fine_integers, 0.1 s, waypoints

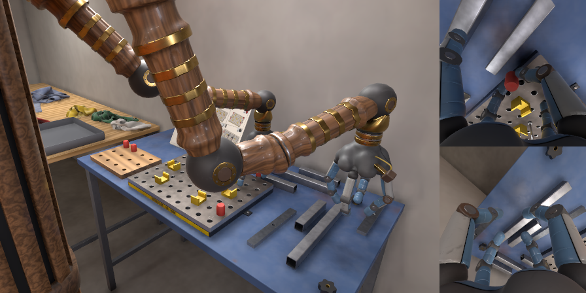R 574 -488 1005, 0 0 -100, 0 100 0, 59, tips 0 -40 179, 39 0 179, 0 40 179, -40 0 179. L 700 -101 910, 0 0 -100, -2 -100 0, 23, tips 0 20 179, 116 0 177, 0 -22 179, -115 0 177. Base. Camera -163 -663 1454, 69 61 -39, 67 -74 1
57421,-48831,100479,0,-31394,-33,5945,0,-3951,17874,3947,1,17899,6,3953,17893,-3955,3,17893,70028,-10136,90978,-31413,378,9,2267,0,2047,17869,11573,-13,17722,31,-2180,17865,-11515,-27,17663,0,0,0

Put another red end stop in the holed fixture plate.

57424,-48839,100462,1,-31405,-16,5963,0,-3972,17967,3970,1,17922,6,3999,17919,-4000,3,17919,69610,-10529,92672,-31356,414,60,712,0,1299,17420,11565,-13,17728,-52,-1006,17273,-11522,-27,17657,1,-20,-4
